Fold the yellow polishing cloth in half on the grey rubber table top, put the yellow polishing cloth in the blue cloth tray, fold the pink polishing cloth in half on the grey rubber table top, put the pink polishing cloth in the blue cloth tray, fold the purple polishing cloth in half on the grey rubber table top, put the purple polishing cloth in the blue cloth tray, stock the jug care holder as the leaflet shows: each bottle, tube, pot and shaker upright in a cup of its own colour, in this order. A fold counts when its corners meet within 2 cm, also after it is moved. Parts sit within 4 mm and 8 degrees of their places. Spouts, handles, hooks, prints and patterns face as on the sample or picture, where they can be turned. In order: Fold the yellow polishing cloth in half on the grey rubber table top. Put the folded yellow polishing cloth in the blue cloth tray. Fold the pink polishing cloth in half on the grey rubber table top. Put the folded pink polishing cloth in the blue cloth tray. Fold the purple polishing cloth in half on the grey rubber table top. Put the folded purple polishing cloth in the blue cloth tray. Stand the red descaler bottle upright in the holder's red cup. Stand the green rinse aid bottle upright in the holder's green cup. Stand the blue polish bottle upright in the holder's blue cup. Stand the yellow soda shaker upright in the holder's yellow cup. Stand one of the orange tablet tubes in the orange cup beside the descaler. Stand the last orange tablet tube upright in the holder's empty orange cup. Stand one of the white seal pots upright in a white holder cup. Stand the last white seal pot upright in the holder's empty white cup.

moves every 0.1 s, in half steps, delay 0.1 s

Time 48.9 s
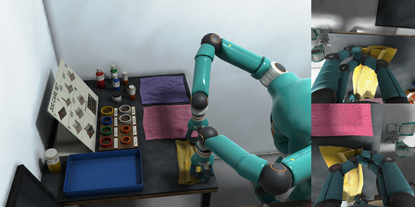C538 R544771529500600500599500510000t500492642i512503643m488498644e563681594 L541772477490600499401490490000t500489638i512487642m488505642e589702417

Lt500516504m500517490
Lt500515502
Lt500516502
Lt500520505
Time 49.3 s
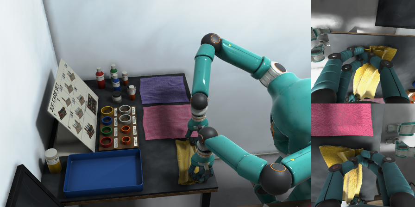C538 R544771529500600500599500510000t500492642i512503643m488498644e563681594 L541772477490600499401490490000t500501639i512495641m488514639e589702417

Lt500530508
Lt500532508
Lt500532506
Lt500532506
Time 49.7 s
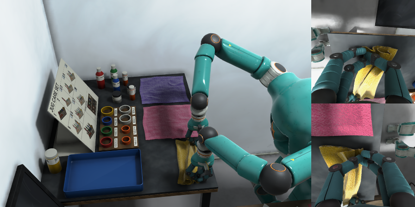C538 R544771529500600500599500510000t500492642i512503643m488498644e563681594 L541772477490600499401490490000t500511640i512499638m488521635e589702417

Lt500533506
Lt500533506
Lt500531506
Lt500526507i500495503m500494501
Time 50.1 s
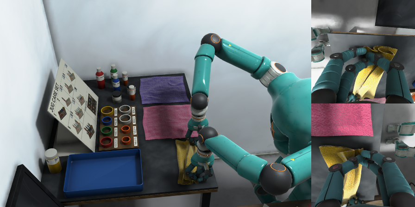C538 R544771529500600500599500510000t500492642i512503643m488498644e563681594 L541772477490599499401490490000t500515638i512499638m488524633e589702417

L500498500t500501505i500478508m500452515
L500496500500500497500t500486502m500457515
L500496500500500494500t500483500m500467510
L501494501500500494500t500486497i500493502m500482503
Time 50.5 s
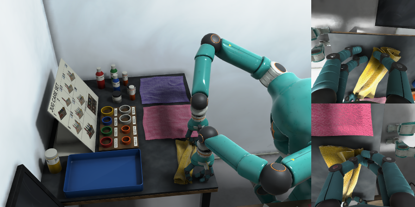C538 R544771528500600500599500510000t500492642i512503643m488498644e563681594 L541772477491600499401491490023t500530646i512484645m488495644e589702417

L500494500500500494500t500489496
L499494501500500494500t500498498
L499496501500500494500t500505501
L500496500500502494500t500507502
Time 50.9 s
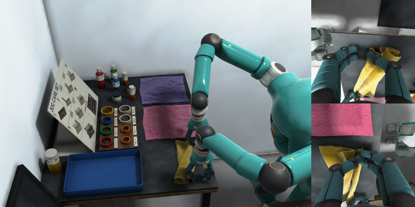C538 R544771528500600500599500510000t500492642i512503643m488498644e563681594 L541770477495600500401495490022t500516643i512477647m488478647e588701418

L500498500500502494500t500506502
L500500500500500494500
L500500500500500494500
L500502500500500494500
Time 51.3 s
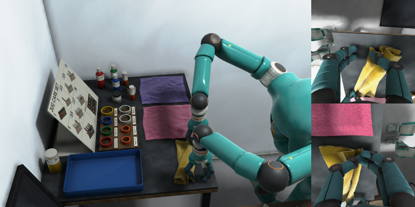C538 R544771529500600500599500510000t500492642i512503643m488498644e563681594 L541770477499600500400499490029t500523645i512477647m488477647e587702419

hold
hold
L500498500i500499500
L501492501t500502500i500498500m500498500
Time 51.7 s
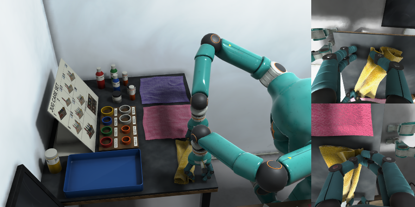C538 R544771528500600500599500510000t500492642i512503643m488498644e563681594 L541770477502600500400502490030t500524646i512477647m488477647e587702420

L503486500500500503500
L503482500i500498500
L500480500
L494480500
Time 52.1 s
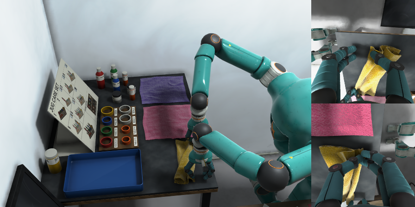C538 R544771528500600500599500510000t500492642i512503643m488498644e563681594 L541767477500600500400500490033t500526646i512476647m488475647e588701419

L490480498
L487482498501500501500
L487486498
L490494498
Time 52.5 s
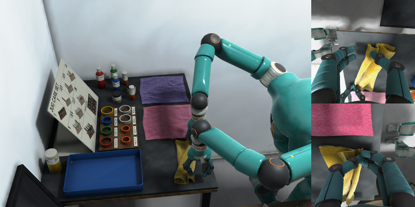C538 R544771529500600500599500510000t500492642i512503643m488498644e563681594 L540763477500600500400500490034t500526646i512475647m488475647e588699420

L497498500
hold
hold
L492502500t500495500i500505500m500505500
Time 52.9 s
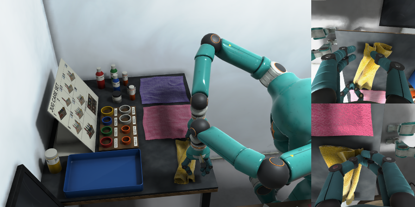C538 R544771528500600500599500510000t500492642i512503643m488498644e563681594 L539762477500600500400500490034t500526646i512475647m488475647e587699420

L483502500
L476502498t500495500i500505500m500506500
L472502500t500496499i500503499m500503499
L476502501497500500500t500488496i500509497m500509497
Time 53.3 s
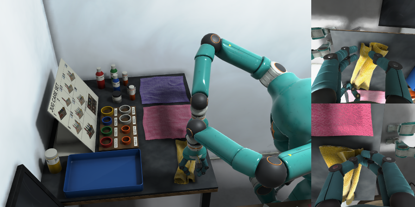C538 R544771529500600500599500510000t500492642i512503643m488498644e563681594 L535762477500600500400500490024t500521646i512480647m488480647e586700422

L482504501t500496499i500503499m500503499
L490508498t500491497i500507498m500508498
L496512499t500505502i500498502m500497502
L499520501
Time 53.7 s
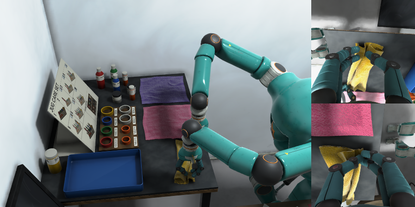C538 R544771529500600500599500510000t500492642i512503643m488498644e563681594 L531764477500600499400500490010t500513643i512485645m488486645e584701425

L499526501
L500524500
L501518499i500499500m500499500
L500510500
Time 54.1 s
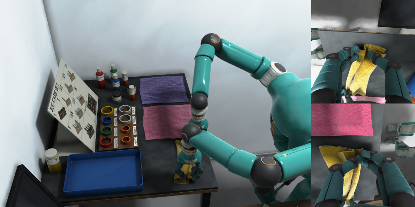C538 R544771528500600500599500510000t500492642i512503643m488498644e563681594 L531769477500600499400500490019t500519645i512483647m488482647e584703425

hold
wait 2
L500502500t500495500i500505500m500505500
L499502501
L499504501i500505500m500506500
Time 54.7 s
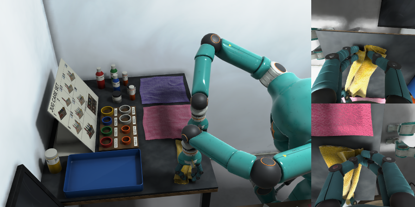C538 R544771529500600500599500510000t500492642i512503643m488498644e563681594 L531770477500600499400500490016t500517645i512484647m488484647e584704425

L499504501503500500500t500495500i500505500m500506500
L499504501t500495500i500505500m500506500
L500504503i500505500m500506500
Lt500495500i500506500m500506500
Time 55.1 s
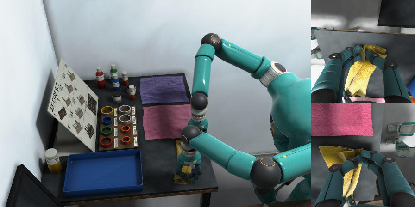C538 R544771528500600500599500510000t500492642i512503643m488498644e563681594 L531770477500600500400500490004t500511645i512490647m488490647e584704425

Lt500495500i500506500m500506500
Lt500495500i500506500m500507499
Lt500499499i500507499m500507499
Lt500491496i500507497m500509496
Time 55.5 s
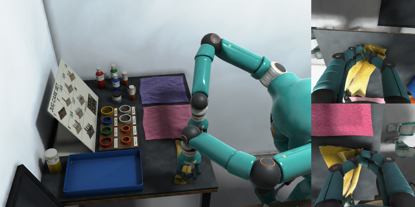C538 R544771528500600500599500510000t500492642i512503643m488498644e563681594 L531770477500600500400500490000t500510647i512493648m488493648e584704425

Lt500478488i500517491m500518490
Lt500467479i500525485m500526484
Lt500464476i500527483m500528482
Lt500466477i500526484m500528483
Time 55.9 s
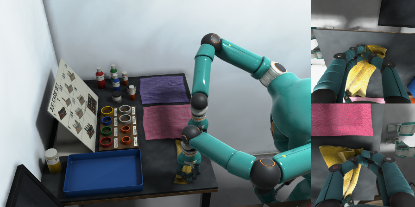C538 R544771529500600500599500510000t500492642i512503643m488498644e563681594 L531771477500600500400500490000t500509646i512496647m488496647e583704425

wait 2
R497496500 L500498497
R494488500 L500492497
R492480500 L501484499e504486499
R492474500 L501478499e503480503
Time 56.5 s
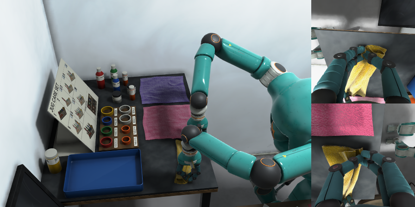C538 R544769529500600500599500510000t500493642i512503643m488499644e563681594 L531769477500600500400500490000t500508645i512496647m488496647e584704424

R489466500 L501472499e503480503
R484460501 L504466499e506484497
R483454500499502501500 L503460500
R486456500 L506464497
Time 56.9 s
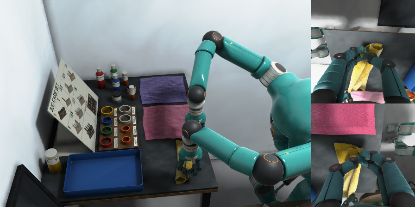C538 R541761529500600500599500510000t500493642i512503643m488499644e564679595 L532763477500600500400500490000t500508645i512496647m488496647e585700424

R484454501 L506460497
R483452500 L507458499
R484452498 L507458499
R484454498 L507458499
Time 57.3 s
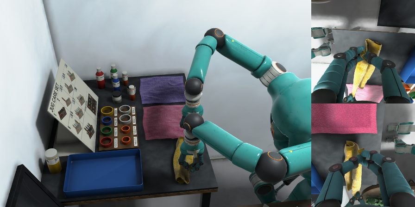C538 R537750528500600500600500510000t500493642i512503643m488499644e566676596 L533753476500600500400500490000t500508645i512496647m488496647e586695424

R486454500 L507458499
R489452500 L507458499
R492452500e500498497 L507456499
R494452500 L508458500
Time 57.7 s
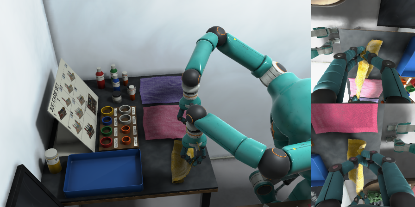C538 R535741528500600500600500509000t500493642i512503643m488499644e567674595 L534745476500600501400500490000t500508645i512496647m488496647e588692424

R496454501 L507458502
R497452500e503494497 L506456500
R497452500e499502499 L506456500
R500454500 L506458500
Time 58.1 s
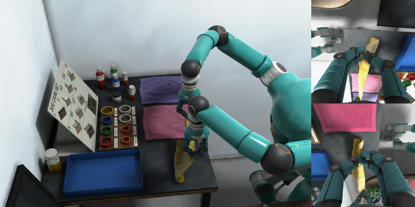C538 R534730528500600500600500510000t500493642i512503643m488499644e568673595 L536735476500600501400500490000t500508645i512496647m488496647e589688424

R500452500 L506456500
R500450500 L507454502
R500454500 L508456500
R500456500 L506460500
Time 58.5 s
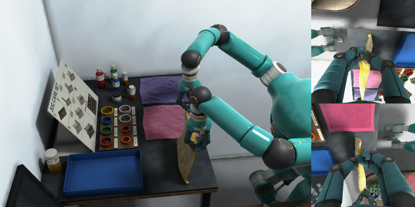C538 R534719528500600500600500509000t500493642i512503643m488499644e569671594 L537725477500600501400500490000t500508645i512496647m488496647e590684426

R500462500 L504466499
R500468500 L504470501
R500476500 L503478500
R500484500 L501486501
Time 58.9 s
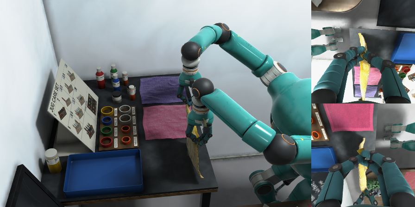C538 R534711528500600500600500509000t500493642i512503643m488499644e570669592 L538718477500600501400500490000t500508645i512496647m488496647e591681427

hold
L500498500499500501500
hold
hold
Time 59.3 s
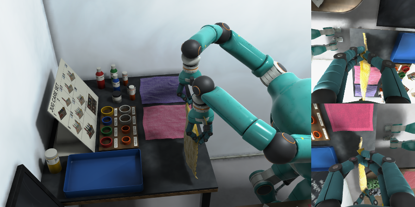C538 R534710528500600500600500509000t500493642i512503643m488499644e571668592 L539716477500600500400500490000t500508645i512496647m488496647e591680428

hold
hold
hold
hold
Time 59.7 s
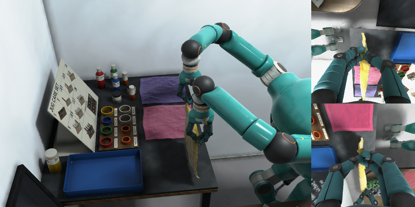C538 R534710528500600500600500509000t500493642i512503643m488499644e571668592 L539716477500600500400500490000t500508645i512496647m488496647e591680428

hold
hold
hold
hold
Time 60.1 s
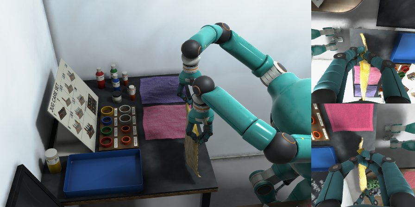C538 R534710528500600500600500509000t500493642i512503643m488499644e571668592 L539716477500600500400500490000t500508645i512496647m488496647e591680428

hold
hold
hold
hold
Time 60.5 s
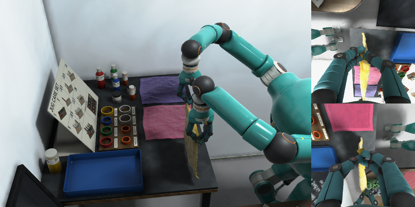C538 R534710528500600500600500509000t500493642i512503643m488499644e571668592 L539716477500600500400500490000t500508645i512496647m488496647e591680428

R497502500 L497502500
R492506500 L494506500
R487510498 L489510500
R484514498500498500500 L486512500499500499500
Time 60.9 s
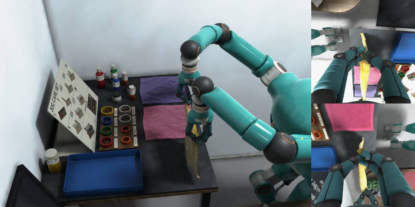C538 R533711528500600500600500509000t500493642i512503643m488499644e570668591 L538717477500600500400500490000t500508645i512496647m488496647e591680428

R482518498 L482516498
R479520498 L479520498
R475522497 L476524498e493506507
R472524497 L475524497
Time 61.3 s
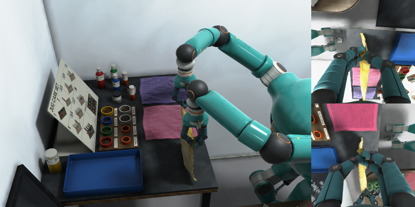C538 R528716528500600500599500510000t500493642i512503643m488499644e568671589 L533722476501600499400500490000t500508645i512496647m488496647e588682430

R473524498 L472524497
R473526498 L472526497
R472526497 L473526498
R472526497 L473524498
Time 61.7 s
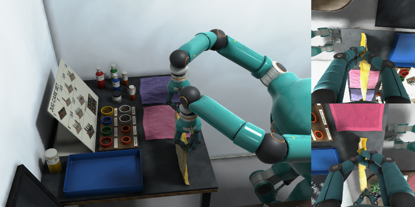C538 R522720527500600500599500510000t500493642i512503643m488499644e566674588 L528727476501600499400501490000t500508645i512496647m488496647e586684432

R473524498501500501500 L473524498
R475524500 L473526498
R475524497 L472526497
R475526497 L472524497
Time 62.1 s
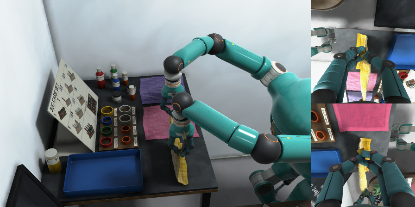C538 R516726527500600500599500510000t500493642i512503643m488499644e564677584 L522732475501600499400501490000t500508645i512496647m488496647e583688435

R475526497 L475526497
R475526497 L476526498
R473528498 L475526497
R475526500 L475526497
